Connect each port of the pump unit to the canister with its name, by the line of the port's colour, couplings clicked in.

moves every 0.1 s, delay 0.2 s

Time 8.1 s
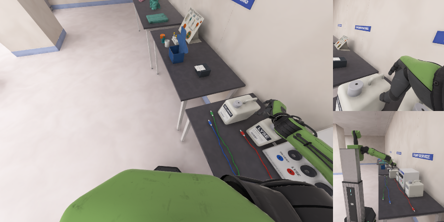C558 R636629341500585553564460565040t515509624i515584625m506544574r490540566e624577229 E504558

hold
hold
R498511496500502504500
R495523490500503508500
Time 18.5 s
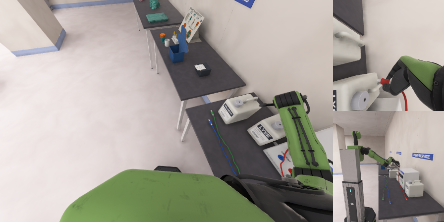C558 R661622332559578477553484583004t517533624i516561625m507545562r490544555e612597250 E504558

hold
R500500499 B500500497
B500500488
B500500480
Rt500516495 B500500483
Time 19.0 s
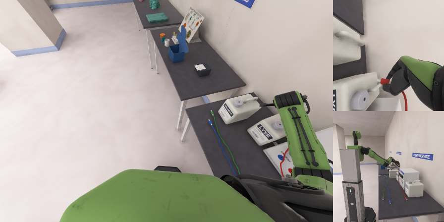C558 R661622332559577477553484583004t517534624i516561625m507545562r490544555e612597248 E504558

hold
hold
hold
hold
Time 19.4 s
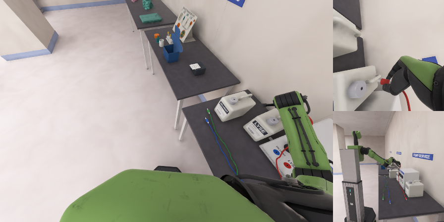C558 R661622332559578477553484583005t517533624i516560625m507545562r490544555e612597250 E504558

Rt500516494i502485494
hold
hold
Rt501517494i503484494
